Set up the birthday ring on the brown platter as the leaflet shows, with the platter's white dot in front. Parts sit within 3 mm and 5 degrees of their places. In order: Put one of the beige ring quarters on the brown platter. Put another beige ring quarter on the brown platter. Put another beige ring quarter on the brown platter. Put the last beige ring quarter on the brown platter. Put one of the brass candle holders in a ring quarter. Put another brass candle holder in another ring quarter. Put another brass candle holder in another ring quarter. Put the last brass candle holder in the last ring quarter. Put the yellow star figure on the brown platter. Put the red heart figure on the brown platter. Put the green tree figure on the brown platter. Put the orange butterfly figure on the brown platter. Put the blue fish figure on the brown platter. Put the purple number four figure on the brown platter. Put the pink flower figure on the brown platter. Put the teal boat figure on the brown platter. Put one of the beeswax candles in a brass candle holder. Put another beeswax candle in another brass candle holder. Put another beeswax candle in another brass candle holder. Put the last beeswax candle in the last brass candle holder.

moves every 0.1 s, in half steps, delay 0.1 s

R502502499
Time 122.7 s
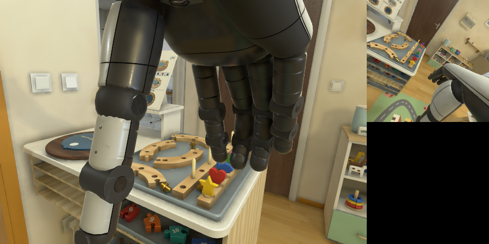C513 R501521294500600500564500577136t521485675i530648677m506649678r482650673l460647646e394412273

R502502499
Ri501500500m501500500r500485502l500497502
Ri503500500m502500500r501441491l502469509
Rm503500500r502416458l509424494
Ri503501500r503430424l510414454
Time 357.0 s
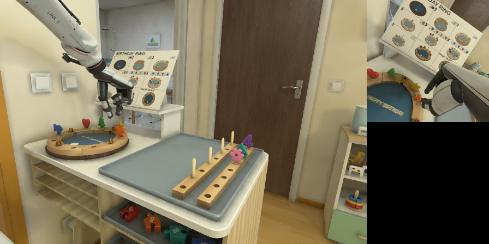C513 R438542459497599509555494583004t522548677i523585678m509562605r486557594l470556584e421449322

R610500492499502496500
R609502490
R612502491
R610500492500500497500
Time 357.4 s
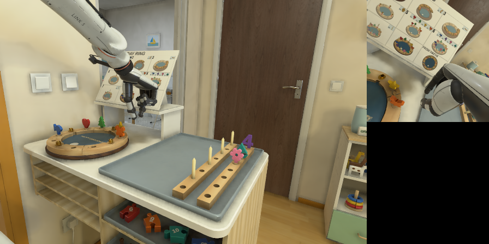C513 R462542457498600509555494583004t522548677i523585678m509562605r486557594l470556584e426450324

R610500492499500496500
R609502490
R611502489499502498500
R609502490500502497500
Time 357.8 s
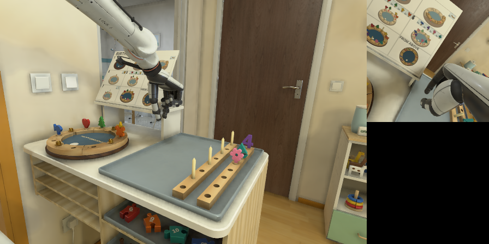C513 R486542456499600508555494583004t522548677i523585678m509562605r486557594l470556584e433452329

R610502492499502496500
R610502492
R609502490
R611502489
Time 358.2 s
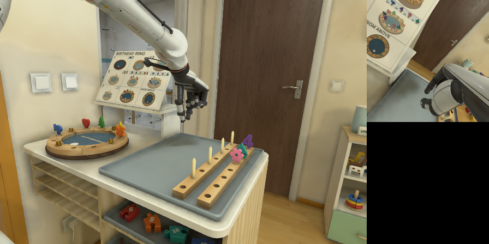C513 R511543455500600507556494583004t521548677i523585678m509562605r486557594l470556584e442457335

R609502490500502497500
R610502492499502496500
R607502492
R611500489
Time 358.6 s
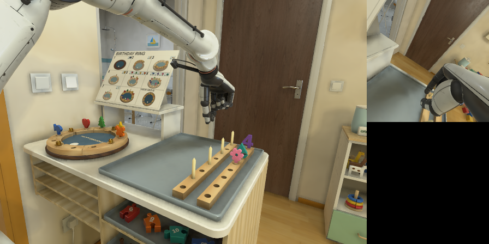C513 R535543453501600506556495583004t521548677i523585678m509562605r486557594l470556584e455464341

R609502490502500496500
R607502492
R606508493500502497500
R601514493500502497500
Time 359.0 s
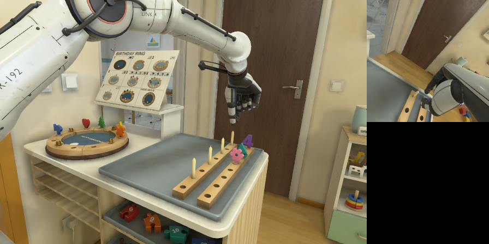C513 R558544452502600505556495583004t521548677i523585678m509562605r486557594l470556584e469478346

R580522494
R551530495
R522526499
hold
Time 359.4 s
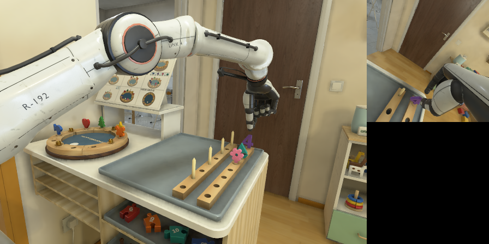C513 R570549451502600505556494583004t521548677i523585678m509562605r486557594l470556584e477489349

hold
R502498499500500497500
hold
R500502497
